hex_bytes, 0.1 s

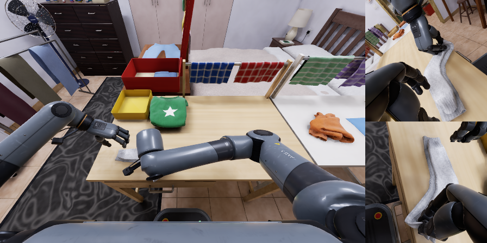R -105 538 172, 31 87 -38, -54 49 68, 0, tips 16 38 125, 24 52 126, 6 52 126, -13 48 121. L -295 495 282, 6 100 0, -100 6 -1, 56, tips 17 -10 124, 27 -82 124, 6 -83 125, -16 -83 121. Base. Head 0 50. Camera 1350, 0 77 64, 100 0 0

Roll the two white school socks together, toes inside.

80180E7EA8037F67F6FFF7F67C483480782A81D80081480B80380E8008008008008008008006B1800800800800800800800800800800800800800800800800800
